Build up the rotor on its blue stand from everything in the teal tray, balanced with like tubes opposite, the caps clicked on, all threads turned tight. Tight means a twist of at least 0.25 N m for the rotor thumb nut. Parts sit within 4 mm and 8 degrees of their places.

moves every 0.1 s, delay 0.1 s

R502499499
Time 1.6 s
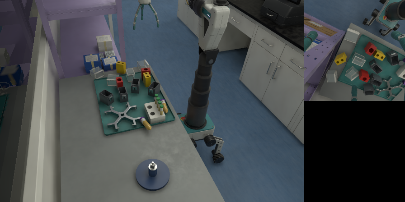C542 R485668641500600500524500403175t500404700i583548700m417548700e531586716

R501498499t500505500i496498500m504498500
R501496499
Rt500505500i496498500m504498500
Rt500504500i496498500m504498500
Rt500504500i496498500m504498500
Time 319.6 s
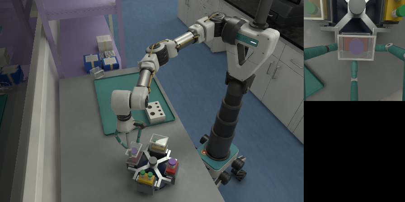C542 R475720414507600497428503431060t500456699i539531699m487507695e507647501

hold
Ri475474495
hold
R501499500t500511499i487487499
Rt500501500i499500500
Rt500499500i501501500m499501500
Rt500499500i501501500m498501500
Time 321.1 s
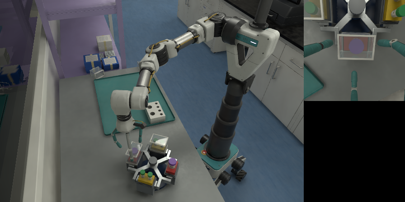C542 R475720414507600497428503431104t500440700i554533700m455526699e506647501

Ri497497500m498501500
Ri497497500
R502494500500501501500i497498500
R502486500501502502500
R502480500
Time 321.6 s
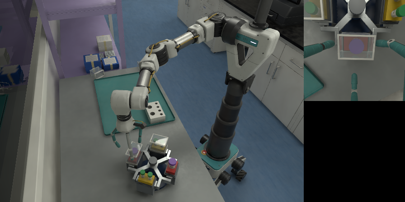C542 R475720414507600497427503431101t500443700i550529700m451528699e506647501

R502477500
R502482500
hold
hold
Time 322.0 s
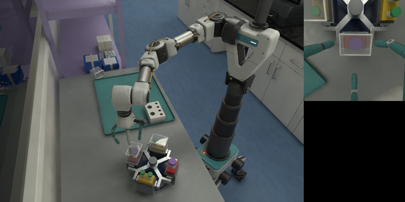C542 R475713414505600498426502432100t500443700i549529700m451528699e506644501

hold
R502498500
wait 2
B500499500
B497494500
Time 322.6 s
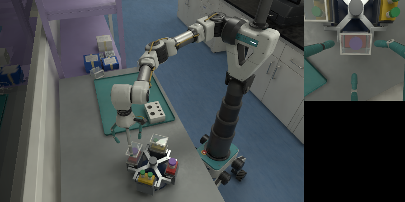C542 R475713414505600498426502432100t500443700i549529700m451528699e506644501

B492483500
B486469500
B481457500
B477449500
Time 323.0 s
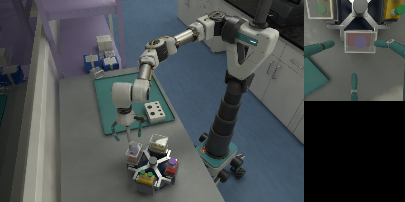C542 R474712419505600499426502432100t500443700i549529700m451528699e504644509

B474445500
B473443500
B474445500
B476449500
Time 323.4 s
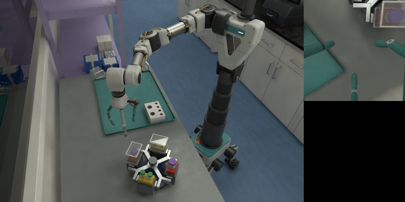C542 R465713445505600498426502432100t500443700i549529700m451528699e496644533

B479457500
B483466500
B489477499
B495489499
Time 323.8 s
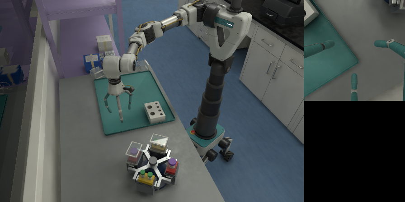C542 R459713466505600497426502432100t500443700i549529700m451528699e490644552

hold
hold
hold
hold
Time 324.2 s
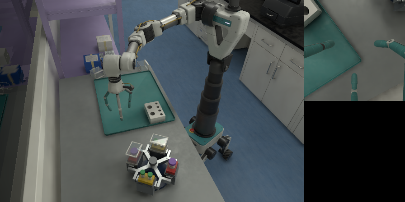C542 R459713467505600498426502432100t500443700i549529700m451528699e490643554

hold
hold
hold
hold
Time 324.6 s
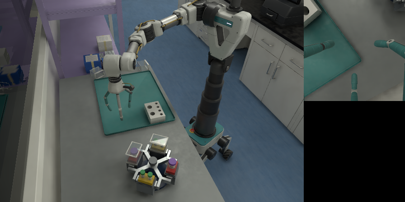C542 R458713468505600498426502432100t500443700i549529700m451528699e489644555

hold
R496501514500499500500t500498500i502501500m498501500
R490504529500497500500
R482507546500495501500t500498500m498501500
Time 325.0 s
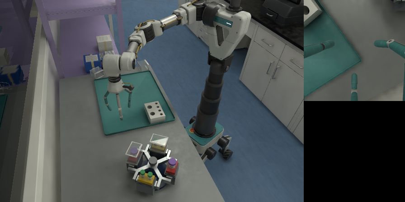C542 R458713468505600498427502432101t500443700i549529700m451528700e489644556

R479508554500494501500
R476509559500494501500
R476509560500494500500e483505552
R476510560501494500500e487503551
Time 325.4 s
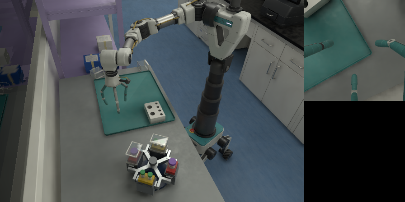C542 R450716486504600498431501428104t500441700i551529700m449529700e481648573

R477509559501493500500e490502549
R477510559501493500500e493503549
R476509559500494500500e494501547
R476509560500494501500
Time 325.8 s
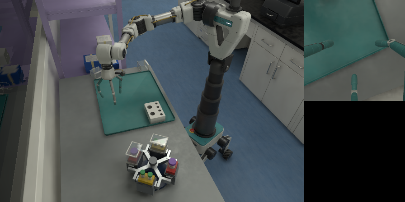C542 R441720506504600499437501422104t500441700i551529700m449529700e477649592

R476509560500494501500
R477509560501493501500
R476509559501493501500
R476510559501493500500
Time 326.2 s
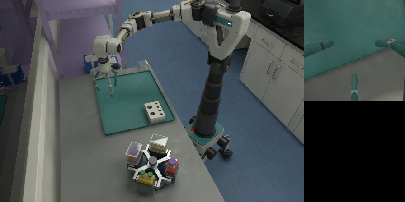C542 R432723527503600499443500418105t500441700i551529700m449529700e476649609

R476509560500494500500
R476509560500494501500
R476509560500494501500e506495534
R476509559500494501500
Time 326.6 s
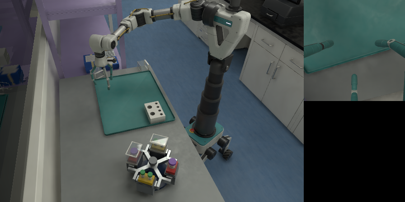C542 R423727548503600499450501414105t500441700i551529700m449529700e478649622

R476509560501494501500
R476509560501494501500
R476509560501493501500
R476509559500493501500
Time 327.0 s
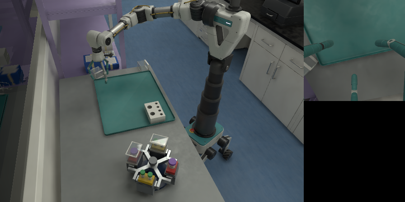C542 R414731569502600500456501410105t500441700i551529700m449529700e480647633

R477509560500493501500
R477509560500494501500
R476508560500494501500e503498507
R477509559501494501500
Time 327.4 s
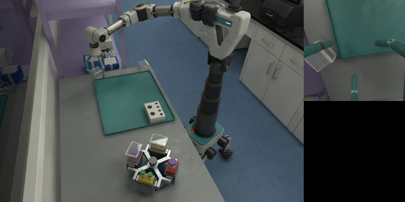C542 R405735590501600499464500407105t500441700i551529700m449529700e482647639

R477508557501494502500
R482507548501495501500
R486505536500496501500
R493502520
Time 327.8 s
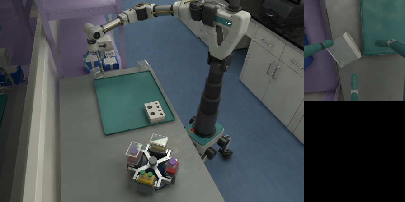C542 R396738610500600500471500404105t500441700i551529700m449529700e482647640

hold
hold
hold
hold
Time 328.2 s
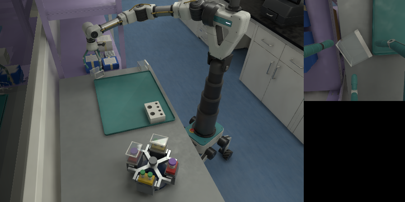C542 R394739615500600499473500404105t500441700i551529700m449529700e482647640

R502508500
R503518500
R503528500501499501500
R503532499
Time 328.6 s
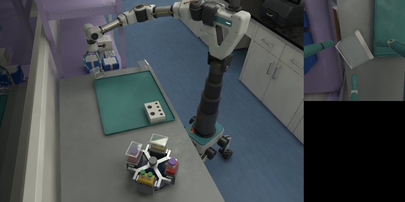C542 R394743615500600500473500404105t500441700i551529700m449529700e482648639

R503529499
R503522499
R502512499
R503504500500500500500
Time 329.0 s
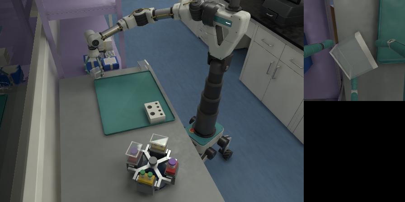C542 R394753615500600501473500404105t500441700i551529700m449529700e482653635

hold
R503498500t500503500i498499500m502499500
Rt500508500i493496500m507496500
Rt500501500i499499500m501499500
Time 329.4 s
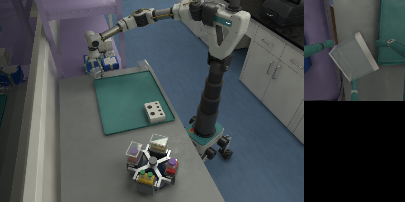C542 R394754615500600500474500404102t500443700i550529700m450529699e482654634

Rt500501500i498499500m502499500
Rt500502500i498499500m502499500
Rt500505500i496498500m504498500
Rt500505500i496498500m504498500
Rt500501500i496497500m504497500
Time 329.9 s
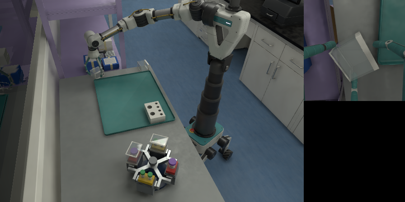C542 R394754615500600500474500404092t500448700i545526700m455526700e482654634

Rt500501500i499499500m502498500
hold
R503496500m501499500
R503487500
R502475500
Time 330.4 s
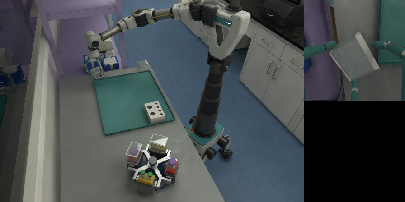C542 R394754615500600500474500404089t500448700i543525700m456526700e482654634

R503463500
R503458499e499482509
R504461498m500498500
R504469498
